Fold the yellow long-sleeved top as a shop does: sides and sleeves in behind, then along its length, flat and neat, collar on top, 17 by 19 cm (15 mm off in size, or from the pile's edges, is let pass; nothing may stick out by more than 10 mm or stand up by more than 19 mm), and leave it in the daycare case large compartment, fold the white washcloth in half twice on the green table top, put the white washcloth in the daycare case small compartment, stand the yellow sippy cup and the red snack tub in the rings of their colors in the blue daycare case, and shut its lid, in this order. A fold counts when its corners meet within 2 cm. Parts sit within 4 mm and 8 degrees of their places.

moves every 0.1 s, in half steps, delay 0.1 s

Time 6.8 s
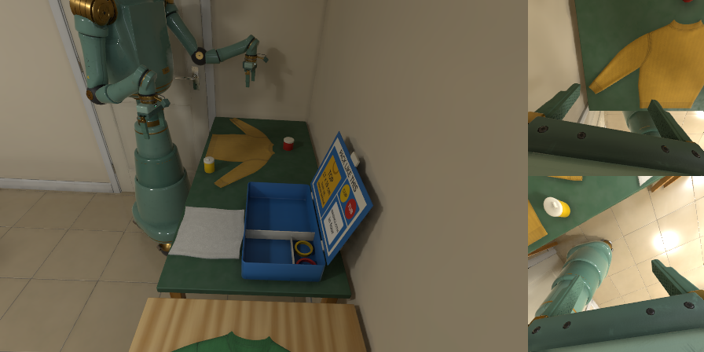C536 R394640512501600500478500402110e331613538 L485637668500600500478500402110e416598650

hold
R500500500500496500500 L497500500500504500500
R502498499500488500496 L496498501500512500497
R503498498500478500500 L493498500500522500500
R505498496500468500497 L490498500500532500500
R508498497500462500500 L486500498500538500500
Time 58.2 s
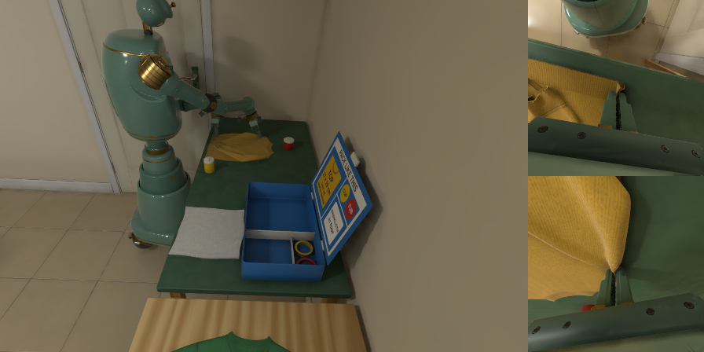C536 R505705636543590496499504600005e435636585 L437708634501600495499505600004e367666652

hold
hold
R499504496501500502500 L499500498501500502500
R501498494506502501500 L499496498504500502500
R502490496508502501500 L499488498510500503500
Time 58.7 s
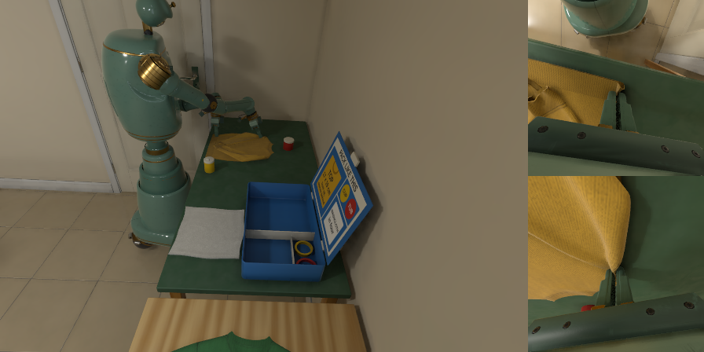C536 R505705636542591497499503600005e435638584 L437708634500600496499504600003e368666652

R501484494511500501500 L499482496513500500495
R502478493513500500495 L499480496513502500500
R501480492513500500500 L500478493514502502500
R501482492513502500500 L500480493514500502500
R499482488513500500500 L500482490513500500500
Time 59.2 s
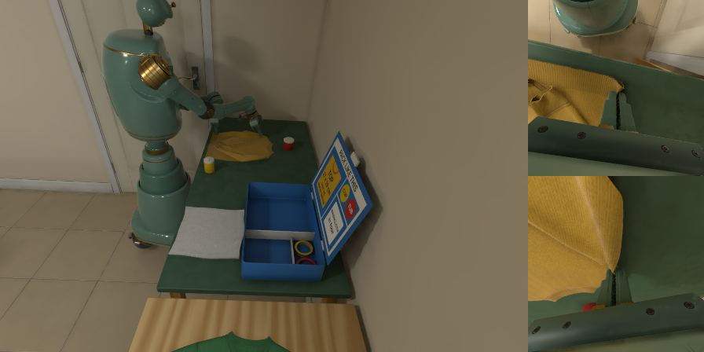C536 R505701634542591506500493600003e431645578 L437703633499600507500493600003e373665656

R499484486513500500500 L499484488513500500500
R499486483513500500500 L499486486513500500500
R501492484514500499500 L499490486513500500500
R499494483514500499500 L499494486516500501500
R500496480516500501500 L499496486516500501500
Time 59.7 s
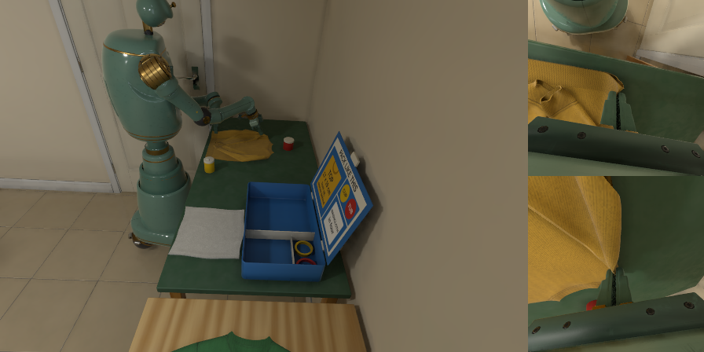C536 R505698630542589517500481598003e428651572 L437700629499598519500481598003e379662658

R500496480516500501500 L499496483516500501500
R500498480514500499500 L500496480513500500500e538484506
R499498483514500499500 L499498483513500500500e541480511
R499502483513500500500 L499504486513500500500e538480506
R501506482513500500500 L499506486513500500500e530484497
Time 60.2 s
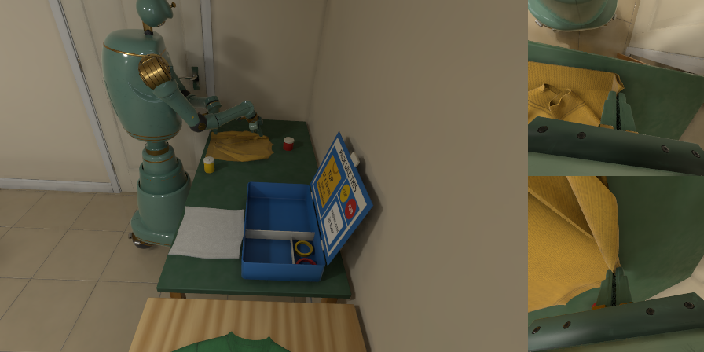C536 R505697625541586529500468595003e424656566 L437699625499595532500468595003e389658659

R499510483513502500500 L498508484510500500500e521488489
R499512483513502500500 L499510486510500500500e515492483
R498510484512500499500 L500512487510500500500
R499512483509500498500 L499512486510502500500
R499512486507500500500 L499512488507502500500
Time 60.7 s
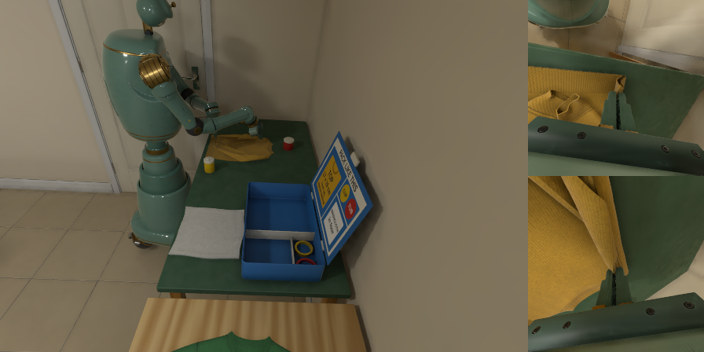C536 R505700621542583538500459591003e420659562 L437702621499591541500459591003e393656655

R500512490507500500500 L498512491506500501500
R500510493 L498512494504500499500
R498508494503500500500 L499508496
L500504497502500499500
hold
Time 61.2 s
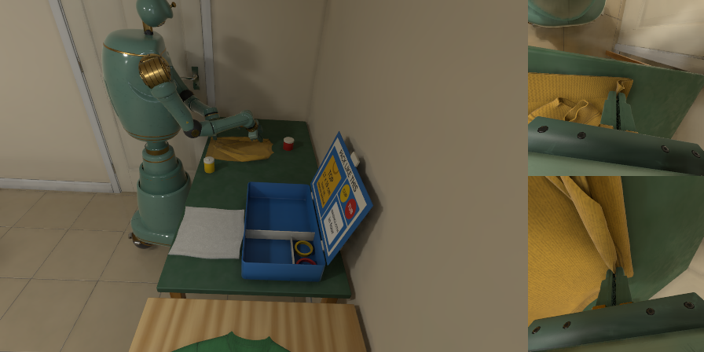C536 R505702618541581541500455589003e419660560 L437705619499589545500455590003e391657651

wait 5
R498498501
hold
R500498500
hold
hold
R500498497497500500500 L499498498
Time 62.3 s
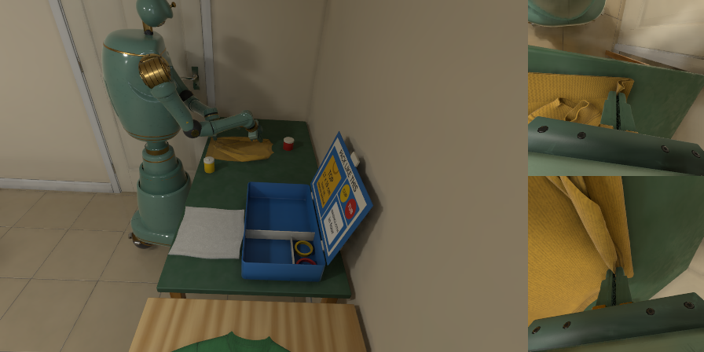C536 R505702619541581541500455589003e419660560 L437705619499589545500455589003e391657650

R501498494494500499500 L499496496497500500500
R500496493492500499500 L499496496494500499500
R500496493492500499500 L499498496
R500496493492500499500 L500498497497500500500
R500496493493498498500 L500496497497500500500
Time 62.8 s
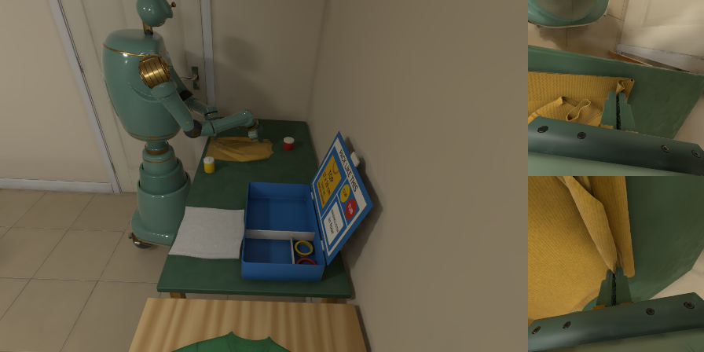C536 R505702617542583536500461592003e420660560 L437704618500591542500458591003e391657650

L499498498497498500500
R499500498498500501500
R500500500 L499500498500500500500
hold
hold
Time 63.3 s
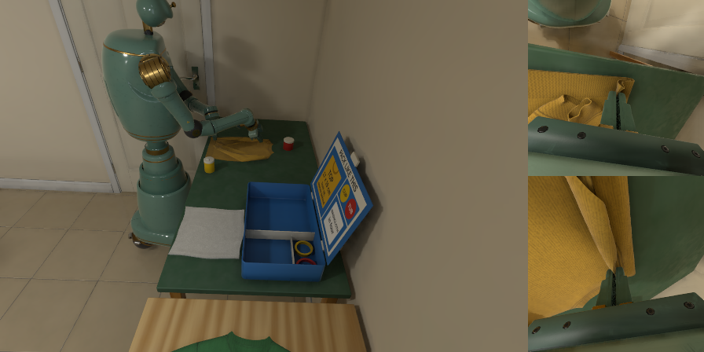C536 R505701616542584534500462593003e420660560 L437704618500591541500459591003e390657650

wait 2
R499498496494500499510 L500498497494500499510
R500498493490500500513 L500496493487500500513
R500496490484500499500 L499494488480500500500
R499496486480500500508 L499494486477500500506
R501496482477500500500 L498496484474500499500
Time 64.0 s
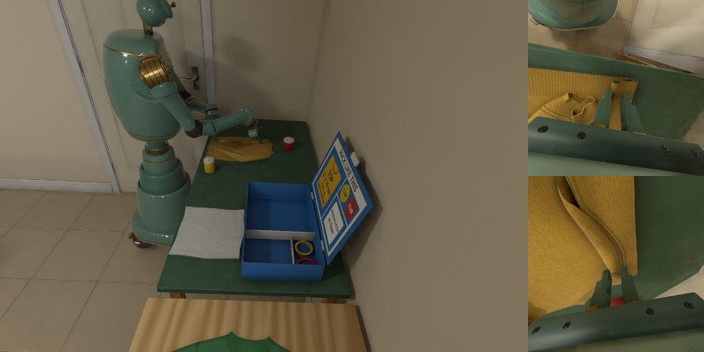C536 R505701615542586527500470595024e422659560 L437703616500595531500469595022e386660650

R500496480477500500500 L497496482474500499500
R500496477477500500500 L497496480474500499500
R499494476477500500500 L500494477474500499503
R499492476478500501500 L500492480477500500500
R499490478484500502503 L499490486484500499500
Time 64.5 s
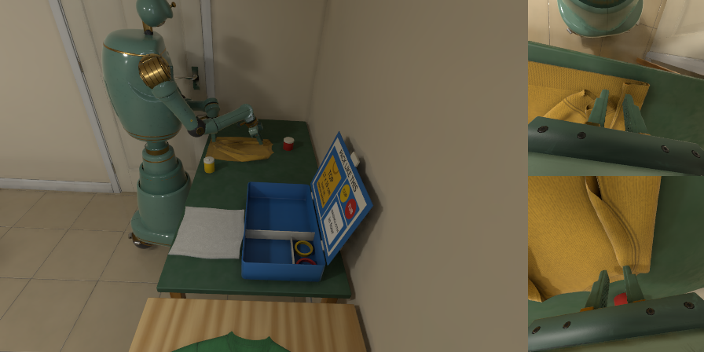C536 R505700609543590509500490600024e425658560 L437702611500600508500492600025e378663647

R499486483490500503500 L498486491490500500500
R501480484494500505500 L498482491494500499503
R500476490495500506500 L499478496497500500500
R500476493495500506500 L500478497497500500500
R499480496 L499480498
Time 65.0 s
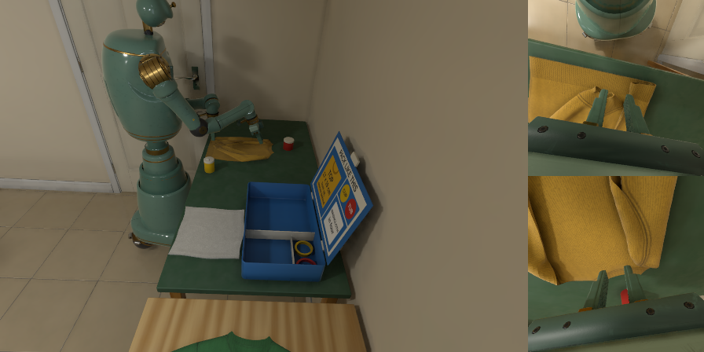C536 R505696605539592502500498600027e429656558 L437698609500600501500499600028e379662648

R500486497497500502500 L499486498
R500492497 L500492500
hold
hold
hold
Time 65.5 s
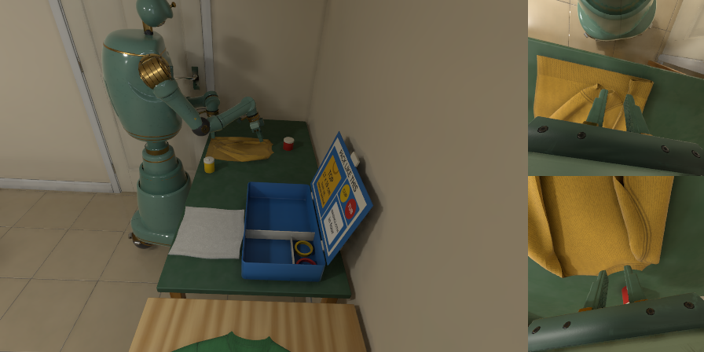C536 R505693605538593500500500600027e430655558 L437696609500600501500499600028e380662649

R487498487498496501500 L503496518499496498500e502500516
R475496471498492504503 L509494538498490497500
R457494454496488508500 L517490562499484496500
R447492445496484511500 L522488574501480494503
R441494447496482511500 L525488579500478493500
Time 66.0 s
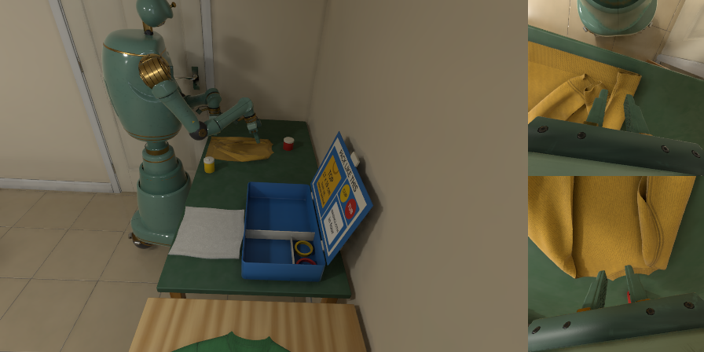C536 R496692595533595501490503599030e427659549 L441693623504600500487501599031e379662656

R439496453494482512500 L526490576500478493500
R439498466494484512500e493506442 L528494572501478492500
R439498476494482512500 L532498571503478490500
R438500485495482514500 L541500567506482488500
R434500490495480514500 L556498566506484485500e509496498
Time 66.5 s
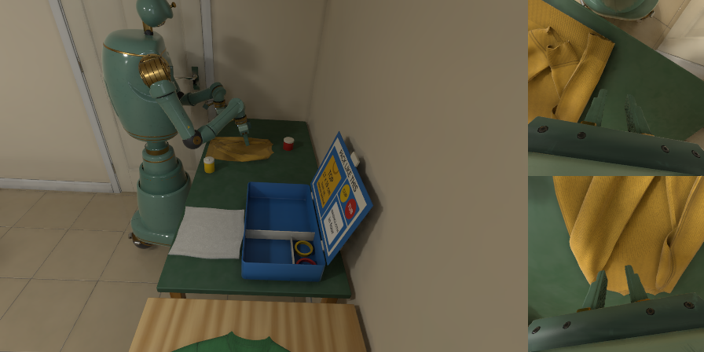C536 R482692588524597501476505597030e424661535 L448693640511599502471501596031e377663660

R431502495495480516500 L570498562508484484500e523492490
R430502498495480516500 L580500555508482484500e534488482
R431502502497480515500 L584500541509484485500
R429502506497480515500 L586498530511484484500
R433502514498480514500 L584496514511482484500
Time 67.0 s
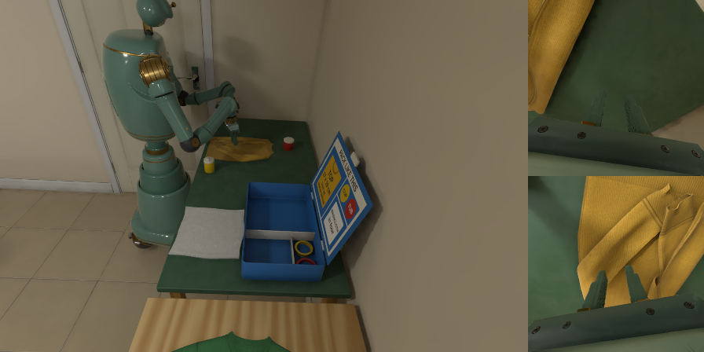C536 R464692588512599501458505591030e423661528 L468693653522597511457500590031e387659655

R438502525500478513500 L580498502512480486500
R446502544503478513500 L579500495513480487500
R451502561503480513500 L580500492511480489500e559458472
R458502573503480513500 L579500488510482490500e566450487
R465502572503482510500 L573500490511484491500e564446491
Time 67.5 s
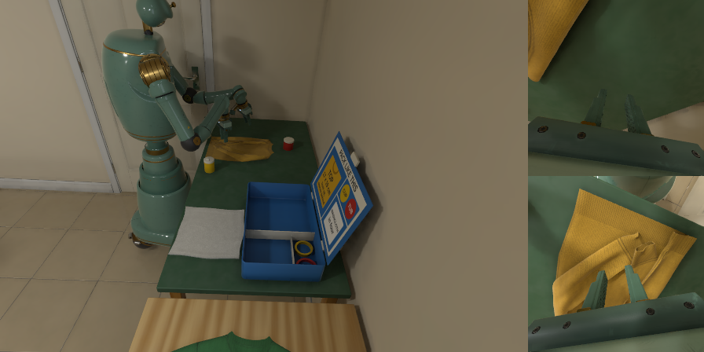C536 R451693600501600503441498581030e424661535 L489693652528593525442496581031e402649648

R472502559503486508500 L555500490510486493500
R482500542504490505500 L538498491505490494500
R491500522 L520496493
hold
R498500501
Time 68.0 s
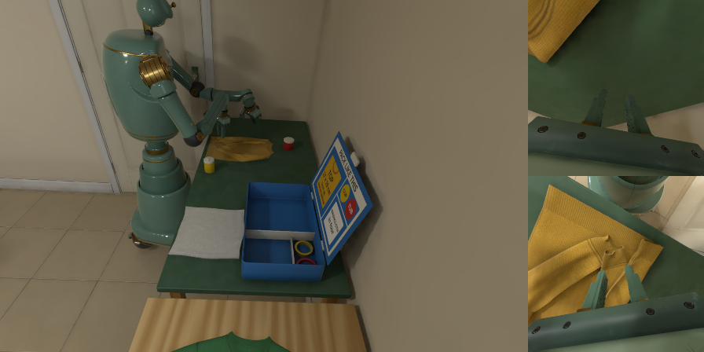C536 R447693609497600504436495576030e424661542 L497693651529591531436495576031e410641645

hold
hold
B500502494
B500505483
L500498500 B500508470
B500511458
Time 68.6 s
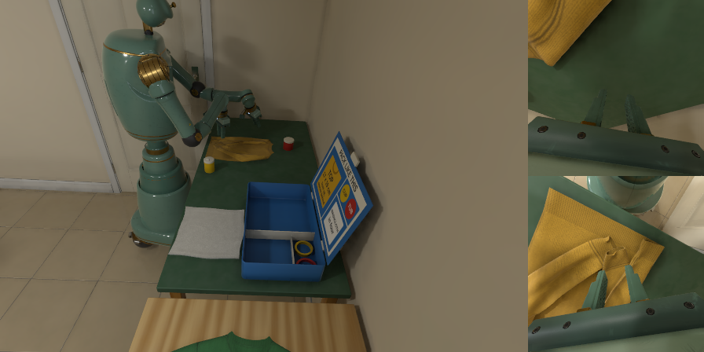C536 R447693607497600505439495579030e421661541 L499693646530591529439495579031e411642644

B501514447
B501517437
B501519430
B501520425
B502521421
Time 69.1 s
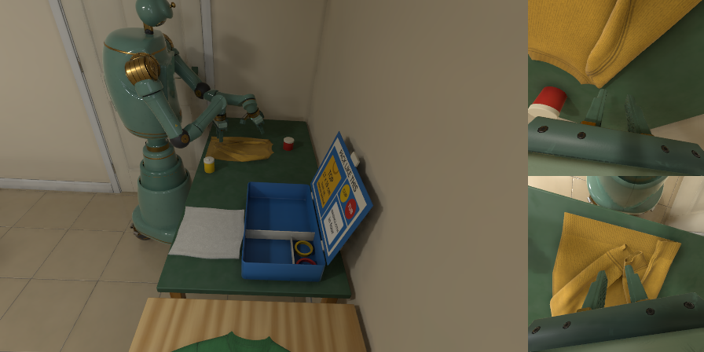C536 R446693595498600505459495591030e405661537 L506693621536591521459495591031e420641640

B502521420
B502521421
B501521423
B501519430
B501517436
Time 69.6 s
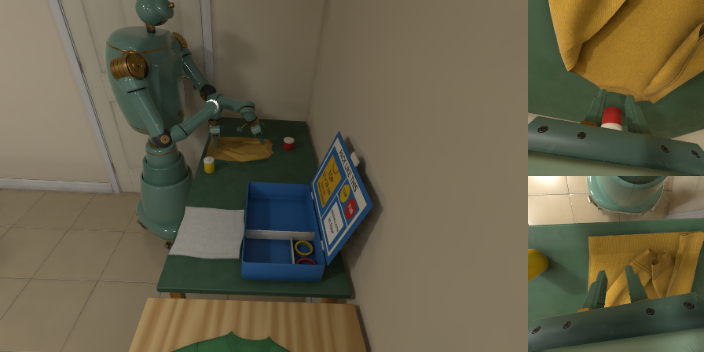C536 R442693582500600505486495599030e387661537 L506693590541591511486495599031e429641631

B501514446
B501512457
B500509469
B500505481
hold
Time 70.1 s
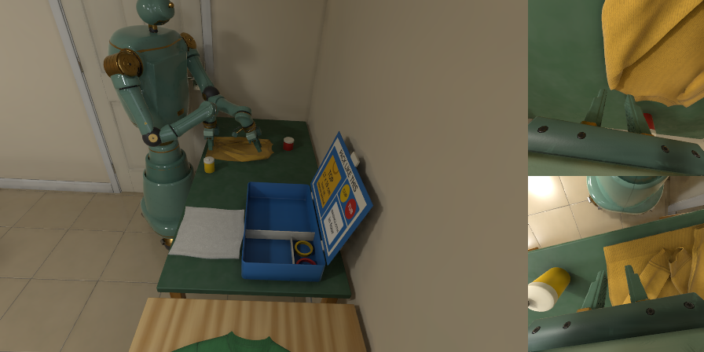C536 R438693575500600505500495600030e377661539 L504693574542591505500495600031e433641626

hold
hold
hold
hold
hold
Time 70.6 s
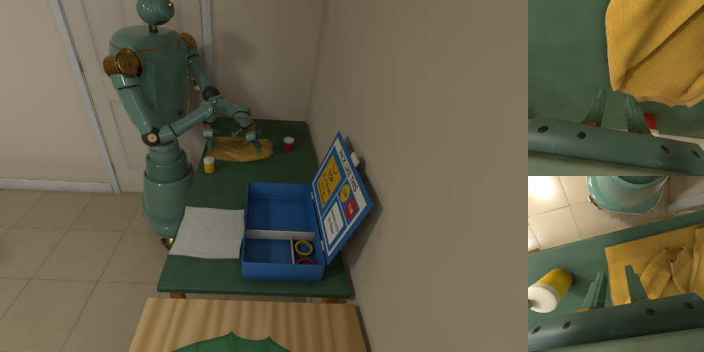C536 R438693575500600505500495600030e377661539 L503693574542591505500495600031e433641626

R498506497 L499506498
R496514495 L500512497500502500503
R495524494500502500500 L501520494
R494530492 L501526494
R494534492500502500500 L502530496500502500500
R495536494498502501500 L503530498
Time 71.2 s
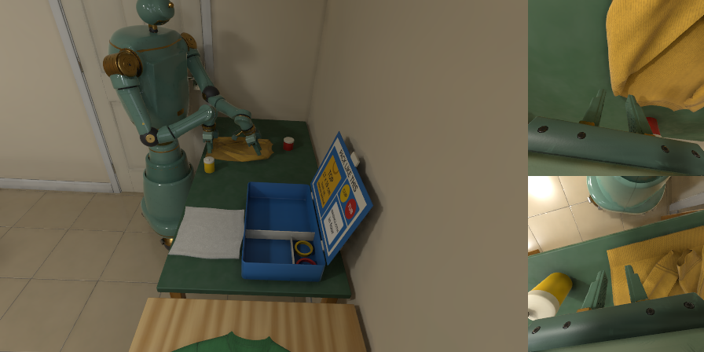C536 R437699573500600506501494600030e373663542 L504698573542591504501495600034e433640624

R496534498 L502528499
R496528498 L500526500
R497522500 L500520500
R497514500 L500514500
R498506501 L498508501
